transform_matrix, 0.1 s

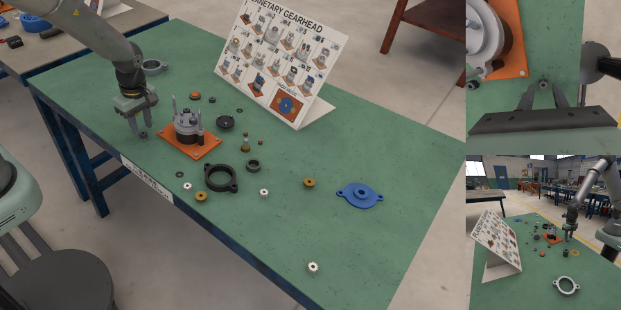R 435 -123 857, 0 0 -100, -100 1 0, 36. Base. Camera 13 -798 1509, 55 44 -71, 64 -77 3
matrix: -0.011 -1.000 0.001 0.435 -1.000 0.011 -0.001 -0.123 0.001 -0.001 -1.000 0.857; gripper: 0.036
base: 0.000 0.000 0.000

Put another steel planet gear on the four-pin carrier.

matrix: -0.011 -1.000 0.001 0.435 -1.000 0.011 -0.001 -0.124 0.001 -0.001 -1.000 0.852
